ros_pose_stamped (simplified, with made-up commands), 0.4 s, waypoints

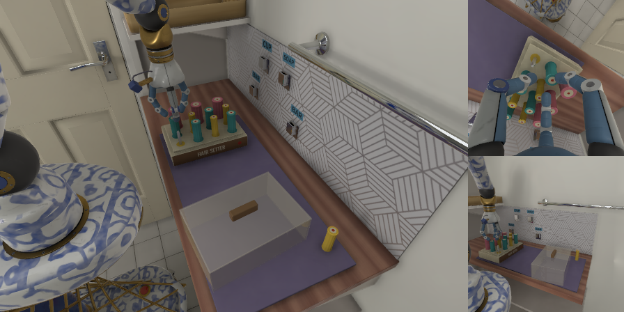R 313 281 141, 1 1 -100, -28 96 1, 35, tips 0 -25 146, 22 13 146, -22 13 146. Base. Camera 430 -358 523, 5 75 -66, 99 -10 -3
pose: {position: {x: 0.3125, y: 0.2811, z: 0.1414}, orientation: {x: -0.143, y: 0.990, z: 0.003, w: 0.003}}
gripper: {position: 0.0345}
thumb: {thumb_x: 0.0000, thumb_y: -0.0251, thumb_z: 0.1461}
index: {index_x: 0.0220, index_y: 0.0125, index_z: 0.1462}
middle: {middle_x: -0.0218, middle_y: 0.0131, middle_z: 0.1459}
base: {forward: 0.0000, left: 0.0000, turn_left: 0.000}

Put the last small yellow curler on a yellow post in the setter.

pose: {position: {x: 0.3729, y: 0.2127, z: 0.1723}, orientation: {x: -0.168, y: 0.986, z: 0.006, w: 0.008}}
gripper: {position: 0.0316}
thumb: {thumb_x: 0.0000, thumb_y: -0.0238, thumb_z: 0.1466}
index: {index_x: 0.0198, index_y: 0.0114, index_z: 0.1466}
middle: {middle_x: -0.0206, middle_y: 0.0115, middle_z: 0.1464}
base: {forward: 0.0000, left: 0.0001, turn_left: 0.000}
